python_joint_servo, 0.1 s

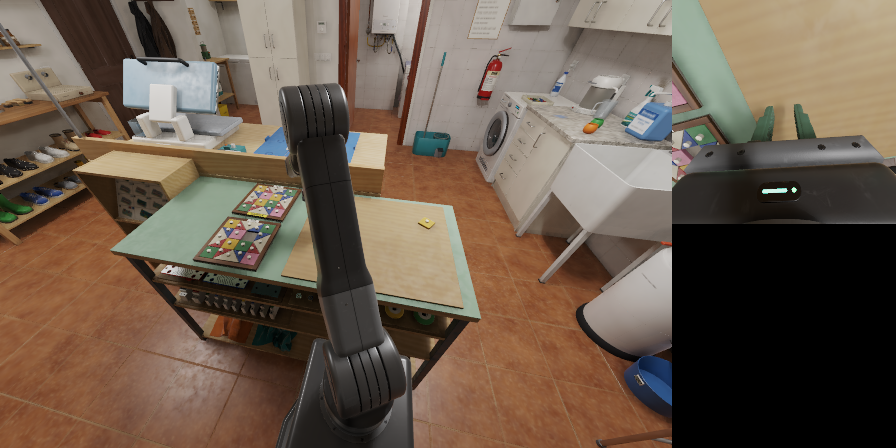R joints -29 46 75 0 59 40, 580 214 82, 0 1 -100, -19 -98 -1, 28. Torso joints 478. Base. Head 11 42. Camera -86 18 666, 73 15 -67, 20 -98 0
arm.servo_j([-0.504, 0.797, 1.314, 0.005, 1.023, 0.693])
arm.gripper.move(0.028)
torso.move(0.478)
base.move(0.000, 0.000, 0.000)
head.move(0.198, 0.732)

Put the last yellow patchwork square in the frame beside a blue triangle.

arm.servo_j([-0.411, 0.791, 1.325, 0.000, 1.019, 0.602])
